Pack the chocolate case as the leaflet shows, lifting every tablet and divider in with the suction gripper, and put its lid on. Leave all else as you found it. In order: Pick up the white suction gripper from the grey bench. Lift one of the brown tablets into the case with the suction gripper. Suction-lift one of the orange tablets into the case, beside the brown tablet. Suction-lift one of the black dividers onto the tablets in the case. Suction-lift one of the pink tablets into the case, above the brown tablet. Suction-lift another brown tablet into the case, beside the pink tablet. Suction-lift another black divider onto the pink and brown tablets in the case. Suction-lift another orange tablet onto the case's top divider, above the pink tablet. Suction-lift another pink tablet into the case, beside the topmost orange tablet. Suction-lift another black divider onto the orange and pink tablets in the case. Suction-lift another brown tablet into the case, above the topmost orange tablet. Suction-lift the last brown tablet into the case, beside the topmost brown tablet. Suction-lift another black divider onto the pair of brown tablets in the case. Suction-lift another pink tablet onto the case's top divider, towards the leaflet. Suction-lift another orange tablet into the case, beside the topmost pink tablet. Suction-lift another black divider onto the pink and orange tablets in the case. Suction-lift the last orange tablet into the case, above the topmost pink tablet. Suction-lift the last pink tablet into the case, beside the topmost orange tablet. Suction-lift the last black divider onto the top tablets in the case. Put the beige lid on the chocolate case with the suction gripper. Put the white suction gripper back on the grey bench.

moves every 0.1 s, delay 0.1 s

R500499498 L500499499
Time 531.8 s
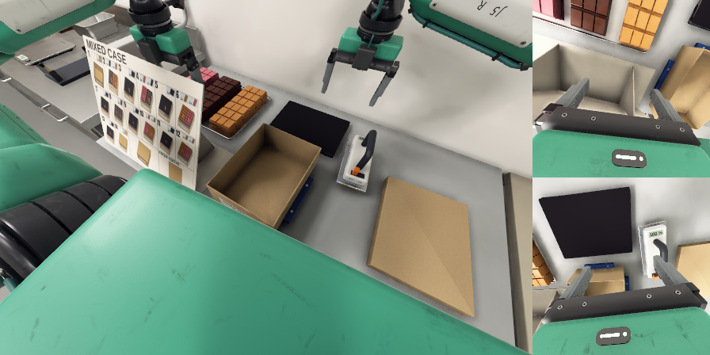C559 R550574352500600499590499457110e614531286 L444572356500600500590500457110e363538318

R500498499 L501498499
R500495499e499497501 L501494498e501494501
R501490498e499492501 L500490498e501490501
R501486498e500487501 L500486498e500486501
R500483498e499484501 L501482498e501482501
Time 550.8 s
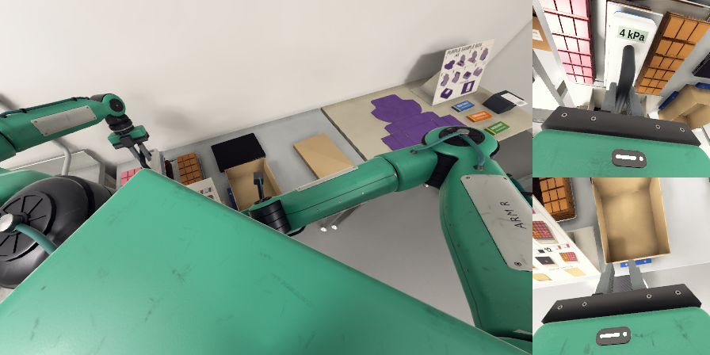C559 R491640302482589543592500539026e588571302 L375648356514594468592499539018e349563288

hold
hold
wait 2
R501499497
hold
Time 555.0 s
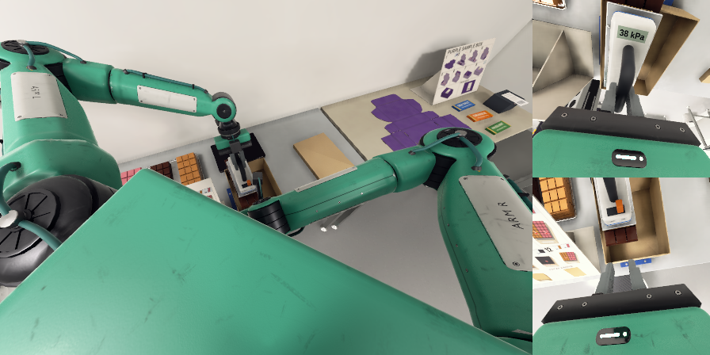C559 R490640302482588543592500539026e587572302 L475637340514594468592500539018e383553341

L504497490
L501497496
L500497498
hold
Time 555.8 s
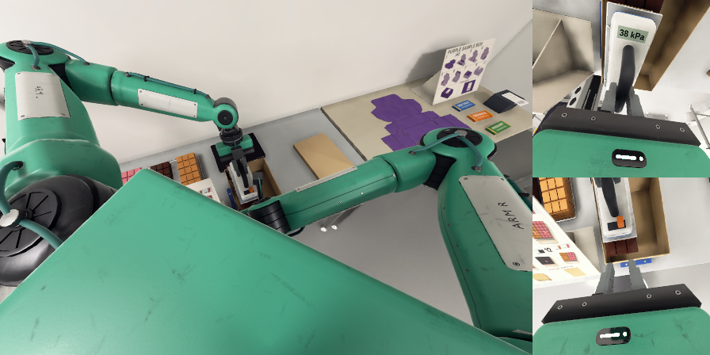C559 R490640302482589543592500539026e587572302 L476637334514594468592500539018e383553341

R501509499 L500506492
R501519501 L500515496
R499530503 L500525498e510506507
R495539512 L499533498
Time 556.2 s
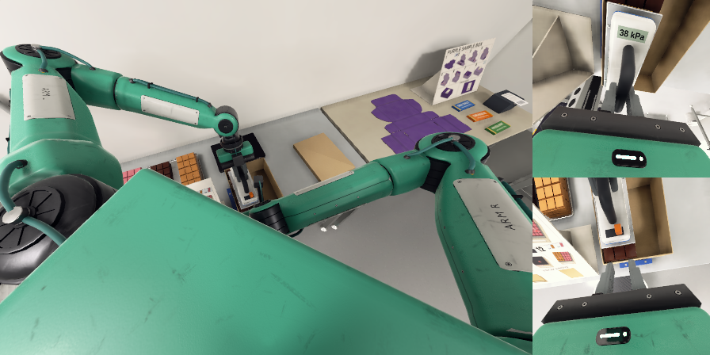C559 R490648303482589543592500539026e587577301 L476645333514594468592500539018e385555343

R491542521 L499535498
R489538526 L498532498
R489531526 L498525498500499500500
R492519518 L499515498
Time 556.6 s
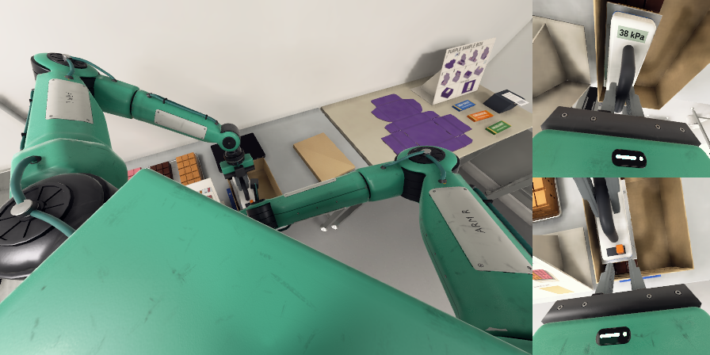C559 R485665313482589543592499539026e582585300 L475660332514594467592500539018e389561345

R494509508 L500506498
R491502499
R486500494 L500498498
R487499493 L500498499
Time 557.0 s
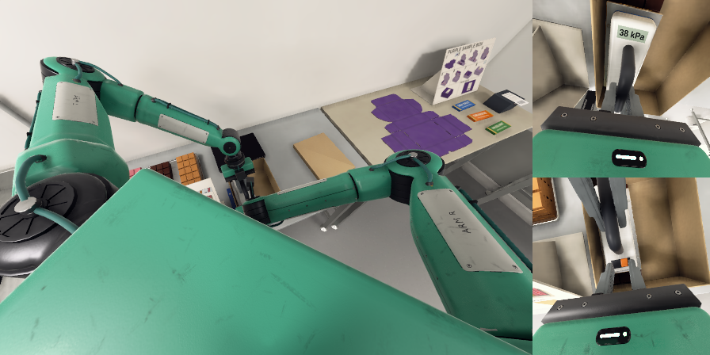C559 R481668315482588543592500539026e577587301 L475663332514594468592500539018e389562345

R492499495
R496499497
hold
hold
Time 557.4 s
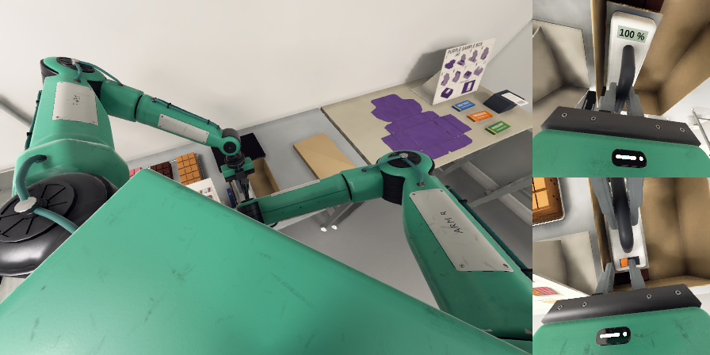C559 R479668314482588543592499539026e575587301 L475663332514594468592500539018e389562346

R501493498 L501492499
R502484499 L501484499
R508471501 L500471499e494486496
R514461504 L500460498e490483494
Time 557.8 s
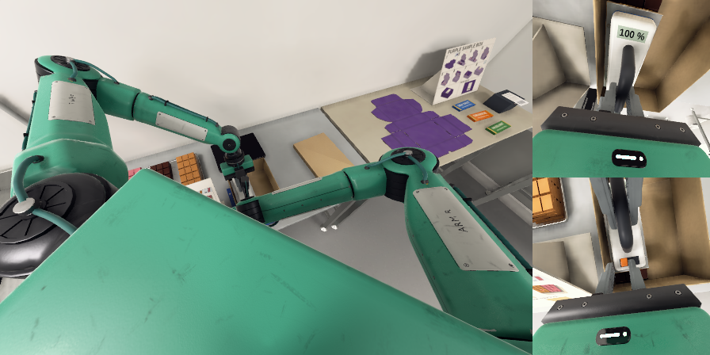C559 R480661314482588543592500539026e578583302 L475656332514593467592500540018e388559344

R516458504 L501457498
R513462503 L500461498
R508473499 L500472498
R505485493 L500484498
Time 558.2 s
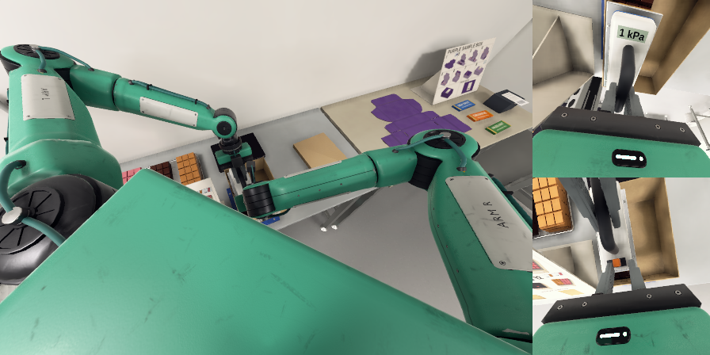C559 R485646316482588543592500539026e584572303 L475641332514593468592500540018e382554341

R508494481e509503497 L500493499
R513498471e511505496 L500496500
R514499469 L499498505
R511499473 L495498513
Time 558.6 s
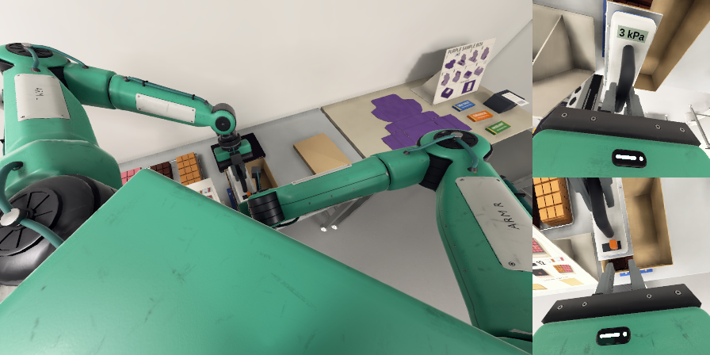C559 R490644306482588543592500539026e588573302 L475639333514593467592500540018e382554340

R509499485 L489498525
R510498498500500500500 L484498536501500500500
R515496505 L481498542e496497496
R521494507 L476498543e493497494
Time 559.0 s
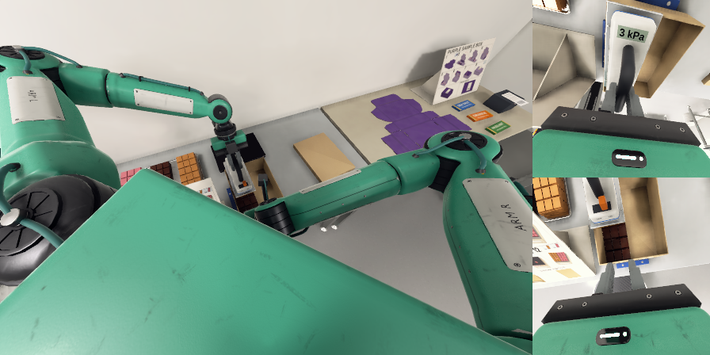C559 R495643304482588543592500539026e593572300 L468639348514593467592500540018e379553338

R525492508 L465497538e485500487
R525492508 L452497533e479502480
R522493508 L438498527501499500500e474503473
R519494506 L429501523
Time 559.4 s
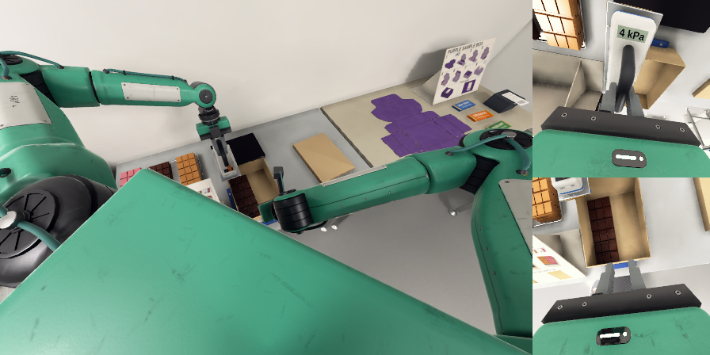C559 R505641308482588543592500539026e603566296 L447639363515594468592499540018e369554329

R513495504 L426505520
R508498502 L428509517
R504499500 L436512509501500500500
L445513500
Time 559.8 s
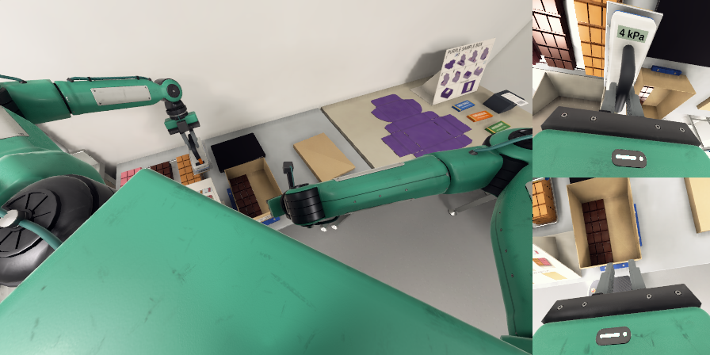C559 R509640310482588543592500539026e608564294 L417644370515594468591499540018e360557316

R501499498 L462509494
L478504493
L491500495
L499498497
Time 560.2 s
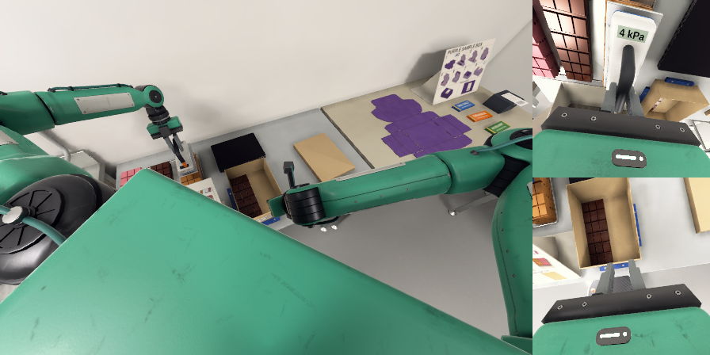C559 R509640310482588543592500539026e608564294 L405647369515594469591499540018e357558310

hold
hold
hold
hold
hold
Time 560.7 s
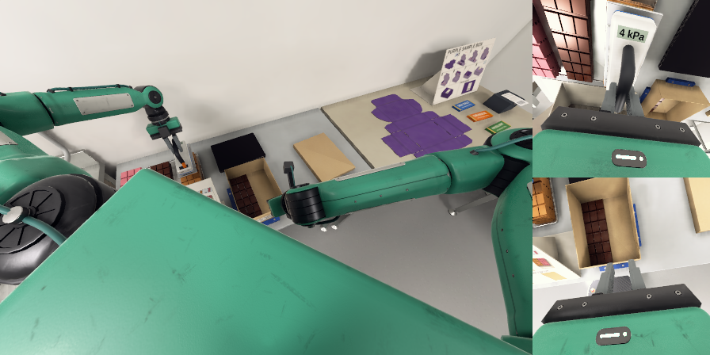C559 R509640310482588543592500539026e608564294 L405647368515594469592499540018e357558310

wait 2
L503498491
L506502482499500500500
L507509478
L506515479499499501500
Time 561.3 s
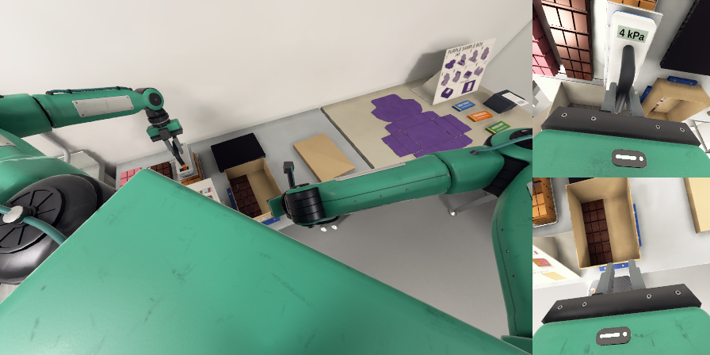C559 R509640310482588543592500539026e608564294 L406649364515593468592499540018e356559308

L504515486
L502511495500500500500
L501504499
L500500499
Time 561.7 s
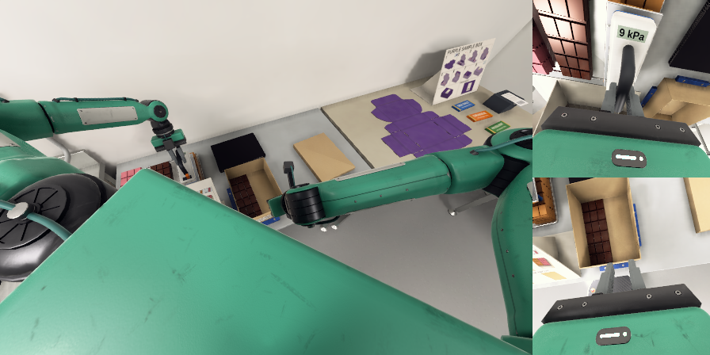C559 R509640310482588543592500539026e608564294 L408655360515593467591500541018e356559309

L501493500
L505483501
L515468505
L525459508
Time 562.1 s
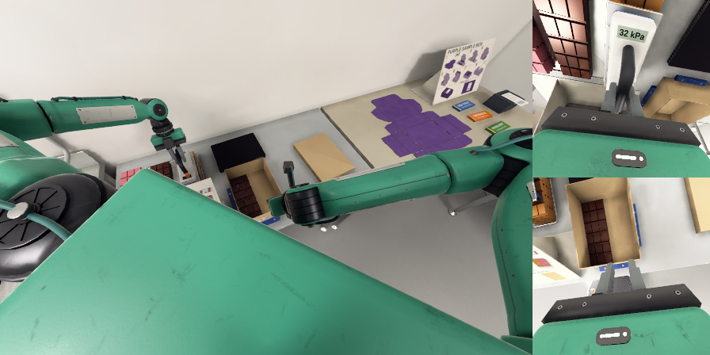C559 R509640310482589543592500539026e608564293 L409651360514593467591500541018e356559308

L536461512
L542472515500501500500
L545484517
L546493515
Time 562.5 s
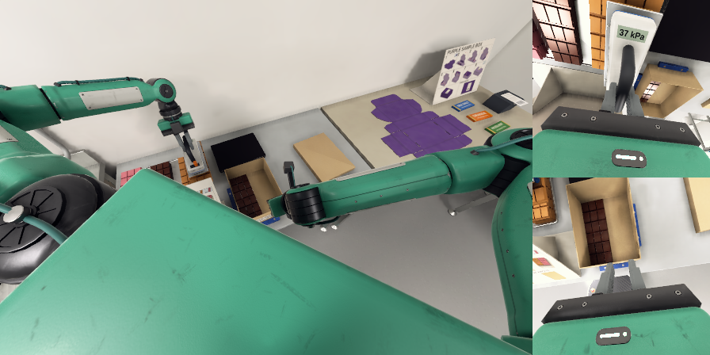C559 R509640310482588543592500539026e608564294 L425638367514593467592501540018e362557319

L550496505e525495534
L554496493e526494530
Re500500500 L559496478e526495528
L564497467500501500500e527497527
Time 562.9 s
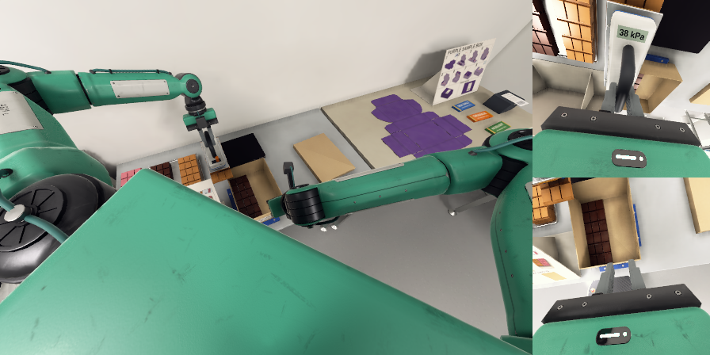C559 R509641310482589543592500539026e608565293 L448638368514593467592500540018e373556332

L566496462e533499530
L567496461e537498531
L563497463e540498530
L556497466e543499528
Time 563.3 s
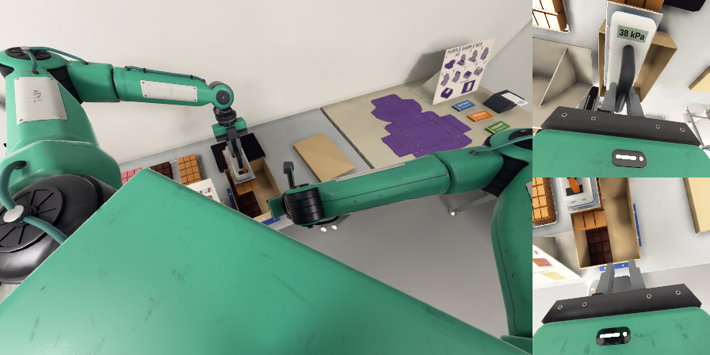C559 R509640310482588543592500539026e607565294 L476637353514593467592500540018e388555345

L541496475e533499520
L526496484e524498513
L511497491
hold
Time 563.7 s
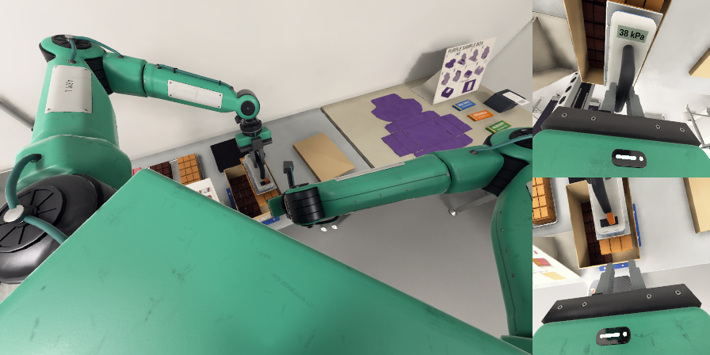C559 R508640310482588543592500539026e607564294 L492637344514593467592500539018e398554351

hold
hold
hold
R503499499 L506497494
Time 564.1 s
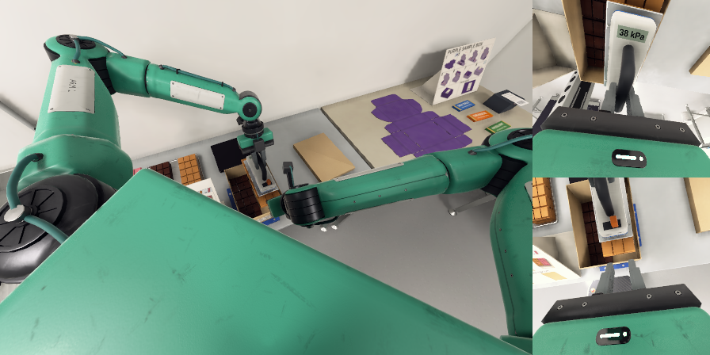C559 R509640310482588543592500539026e607565294 L492637344514593467592500540018e398554351

R505500500 L510498490
R506503500 L509501490
R506509501 L505506494
R503520501 L502515497
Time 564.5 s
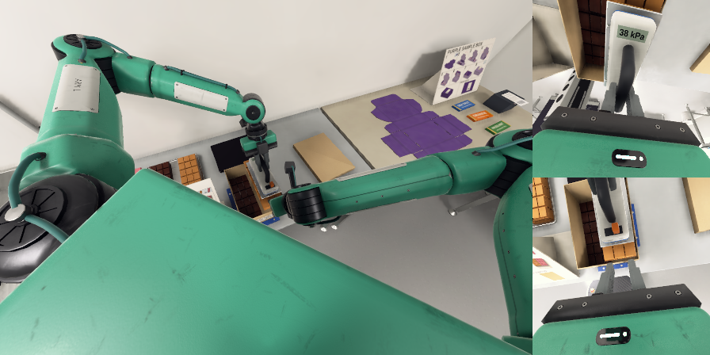C559 R510641311482588543592500539026e609565293 L495639341514593467592500540018e401555353

R499530504 L502525499
R495538512 L502532500
R491541521 L503535500e514516505
R489538526 L502532500e515514505
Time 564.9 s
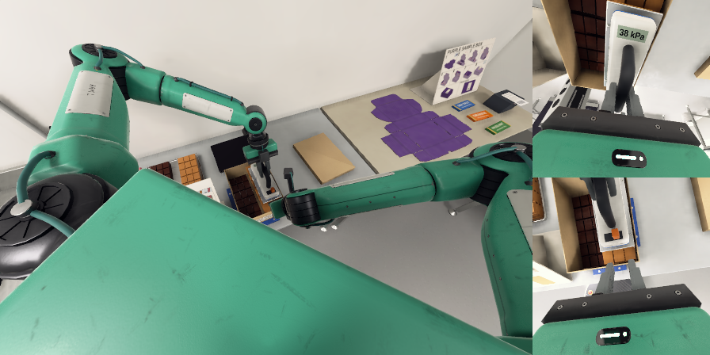C559 R509656315482589543592500539026e605576293 L496652341514593467592500539018e406562354

R489531526 L501526499e510513503
R492520518 L501515499e507509502
R494509508 L501506499
R492503498
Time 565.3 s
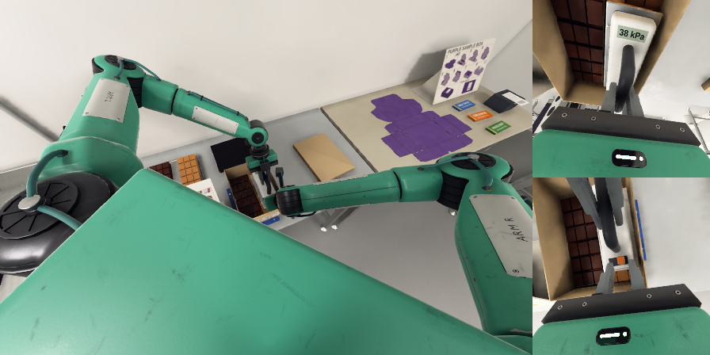C559 R505668324482589543592500539026e599581294 L497662341514593467592500539018e409565355

R489499494
R489499494
R492499496
hold
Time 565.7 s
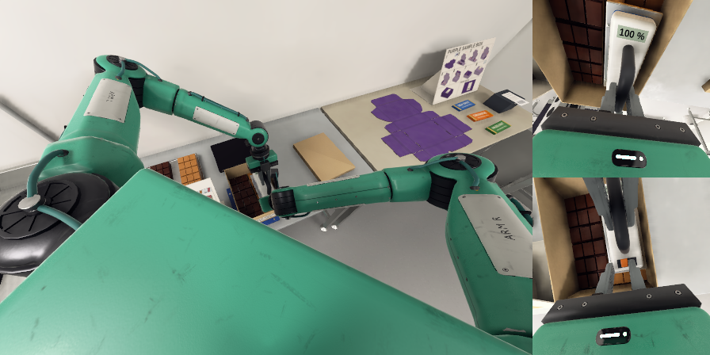C559 R500668323482588543592500539026e596583296 L497662341514593467592500539018e409565355

hold
hold
R500493498 L500491498
R501484499 L500483498
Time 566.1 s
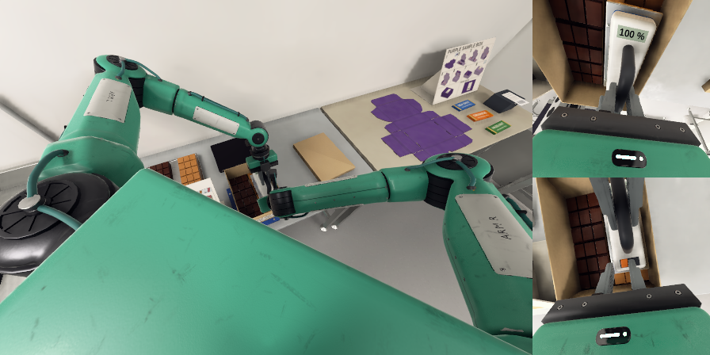C559 R500667323482588543592500539026e596582296 L497661341514594467592500539018e408565355

R508472502 L500471499
R514462504 L500461499
R516458504 L501457498e493480498
R513461502 L500461498
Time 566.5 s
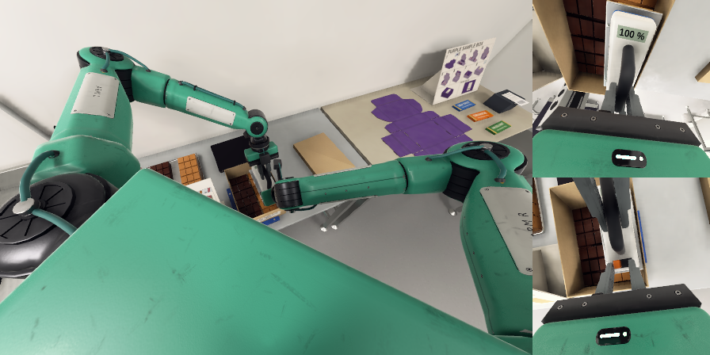C559 R505652325482588543592500539026e602571296 L497647341514593467592500540018e405558354

R509472499 L499472498
R505485494 L500484499
R507494482 L500492499
R512498471 L500496500500501500500
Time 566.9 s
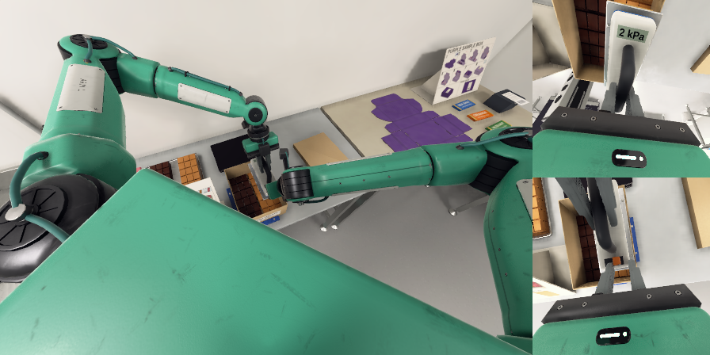C559 R508644322482588543592500539026e606565294 L497639341514593467592500539018e403554353

R514499468 L497498504500505500500
R511499472 L493498511501510500500
R504499482 L484498523501518500500
R495498491 L477498533500526500500
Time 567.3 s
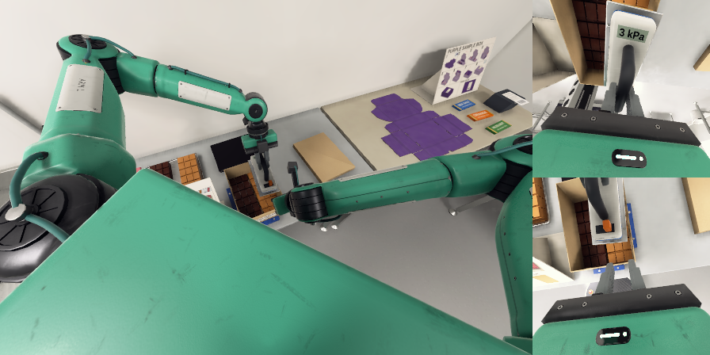C559 R512644312482588543592500539026e610566292 L492639347509594466597500524018e402555353

R487496494 L473498540500530500500e504499502
R483494492 L472498542500532500500e507496503
R481493490 L472498542501533500500e509497504
R481493489 L472498543501534500500e509500504
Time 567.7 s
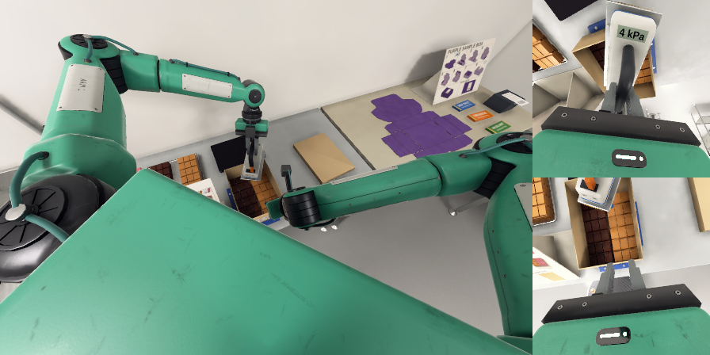C559 R506642308482588543592500539026e604567295 L480639365492593465597500477018e404554353

R482493490 L473497543501534499500e509499504
R484494491 L472499544501534499500e510497504
R489496493 L472505544501533500500
R494497495 L473512544501533500500
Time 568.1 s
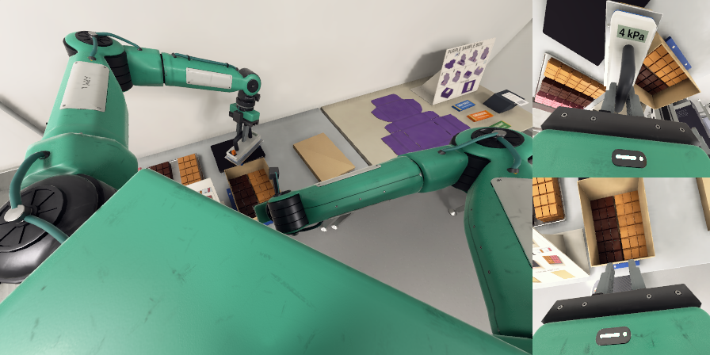C559 R499640305482588543592500539026e597568299 L467640385477593473574499432018e407553355

L476522540501530500500
R500499498 L481530533501525500500
L487526522501517500500
L493516511501509500500e509506503
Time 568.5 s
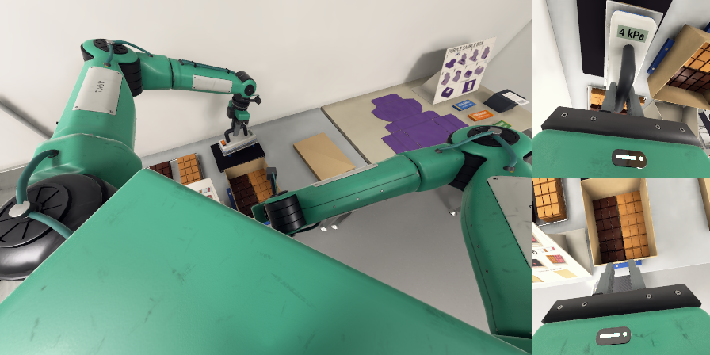C559 R498639305482588543592500539026e596568299 L458652399469593483544498410018e410559356

R500499498 L498506503501504500500
hold
hold
hold
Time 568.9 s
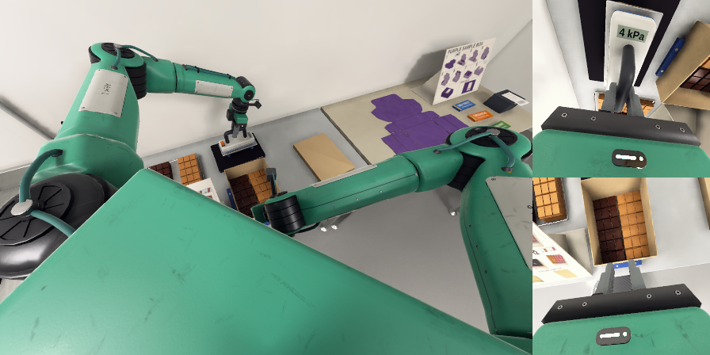C559 R498640305482588543592500539026e596568299 L458654400468594485541499409018e411560356

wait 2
L498501501500500501500
L495506503500499502500
L496513502
L499516500
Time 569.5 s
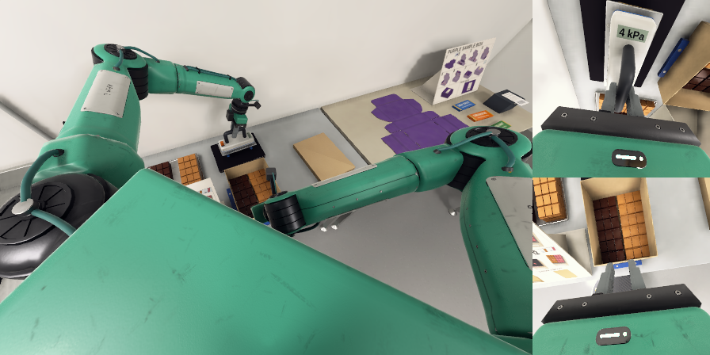C559 R498640305482588543592500539026e596568299 L456657402467593484542499409018e413562357

L500512499
L501506499
L500502498501500500500
L500500499
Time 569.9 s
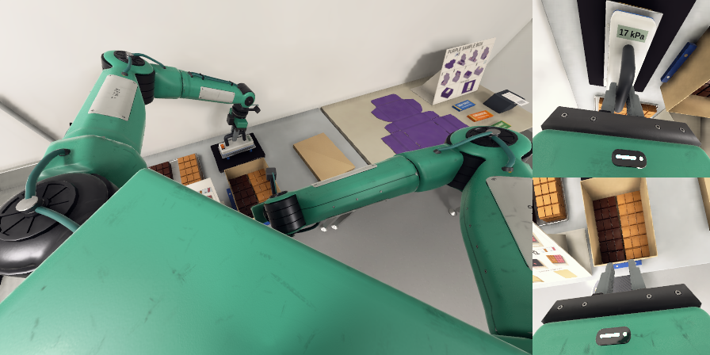C559 R498640305482588543592500539026e596568299 L456662403467593484542500409018e414564358

L500492499
L500481498
L500465498e494482499
L502455496500499500500
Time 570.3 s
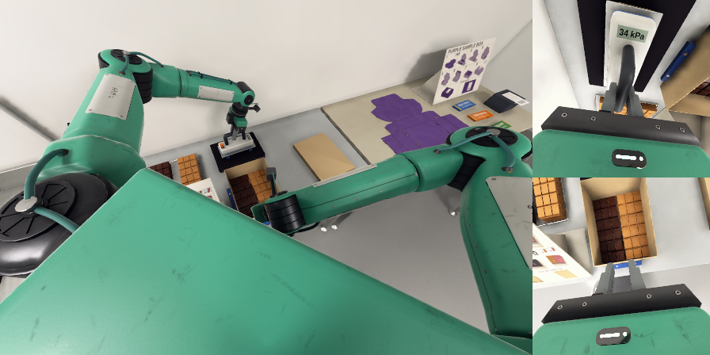C559 R498640305482588543592500539026e596568298 L456657402467593484542500409018e411560356

L506456491500495500500
L510465484500490500500
L517477475500482500500
L523487466500474500500e500498500
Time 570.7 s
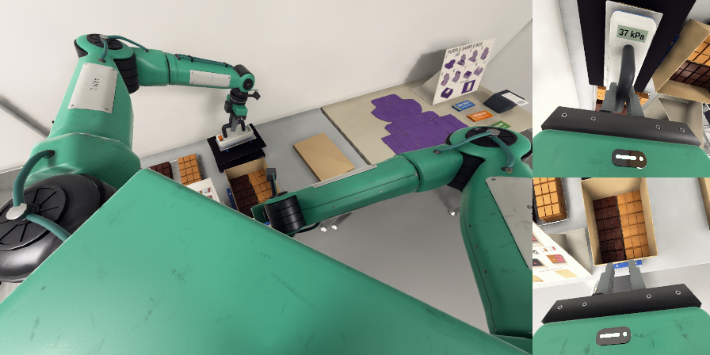C559 R498640305482588543592500539026e596568299 L459641398469593481552500415018e408554355

L526494460500471501500e501498500
L527496457500469500500
L525497454500468500500
L521496454500469500500
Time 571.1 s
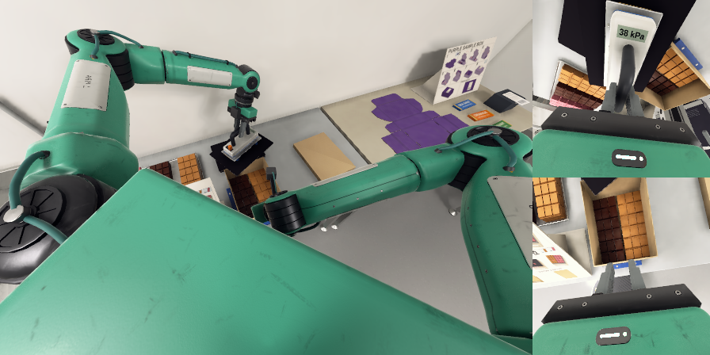C559 R498639305482588543592500539026e596567299 L470639381480593470584501446018e405553354

L518497453499468500500e486502494
L516498452499468500500e483501492
L513498451500468500500e480502490
L510498450500469500500e478503488
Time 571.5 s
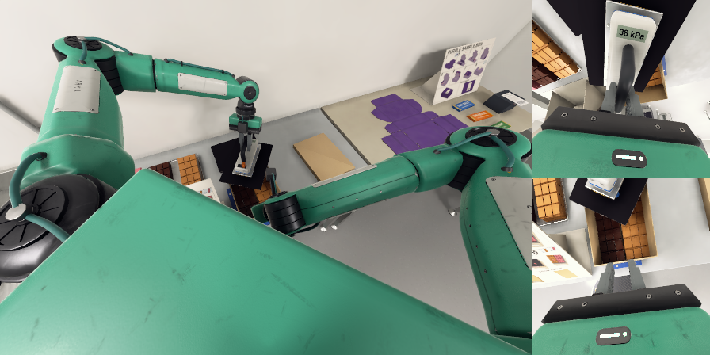C559 R498640305482588543592500539026e596568299 L478640361496593464600501491018e397555350

L508497454500471499500e480501488
L506497459500474499500e483500489
L504497470499481500500
L503498481499489500500
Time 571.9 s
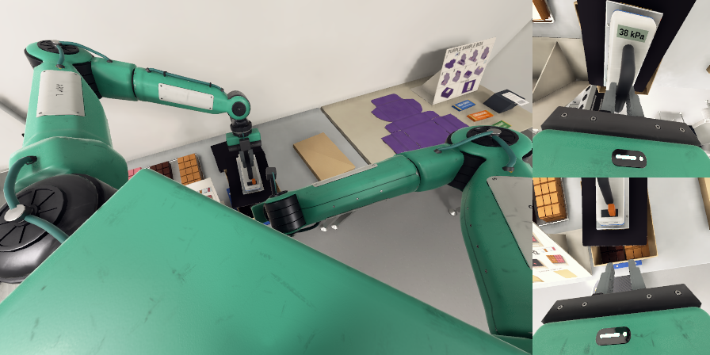C559 R498639305482588543592500539026e596568299 L481639343512594467595500532018e389555346

L502498490500494500500
L501498496500498500500
hold
hold
